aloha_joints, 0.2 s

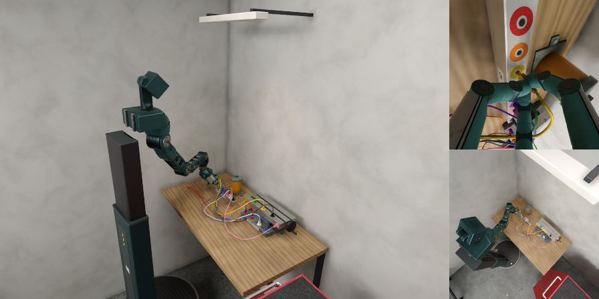R joints -26 34 60 -2 -93 64, 593 149 918, 53 -41 -74, 59 -46 67, 0, tips 0 1 144, 9 5 150, -10 6 150. Torso joints 784. Base. Camera -559 -1320 1940, 59 71 -37, 77 -64 2
[-0.455, 0.589, 1.049, -0.029, -1.623, 1.117, 0.00, 0.000, 0.001, 0.144, 0.009, 0.005, 0.150, -0.010, 0.006, 0.150, 0.784, 0.000, 0.000, 0.000]

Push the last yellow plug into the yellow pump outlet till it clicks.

[-0.454, 0.593, 1.008, -0.026, -1.591, 1.117, 0.29, 0.000, 0.020, 0.127, -0.030, -0.018, 0.108, 0.029, -0.017, 0.108, 0.784, 0.000, 0.000, 0.000]
